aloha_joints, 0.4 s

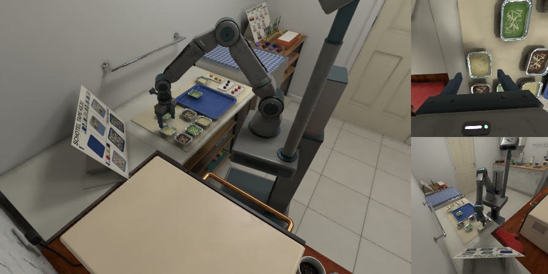R joints -8 34 16 103 -13 45 41, 538 169 95, 0 -1 -100, -19 -98 1, 83. Torso joints 498. Base. Camera 26 967 872, 25 -68 -69, -93 -38 3
[-0.136, 0.593, 0.272, 1.804, -0.225, 0.777, 0.720, 0.75, 0.498, 0.000, 0.000, 0.000]

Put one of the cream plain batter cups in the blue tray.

[-0.139, 0.631, 0.262, 1.806, -0.237, 0.738, 0.715, 0.75, 0.498, 0.000, 0.000, 0.000]
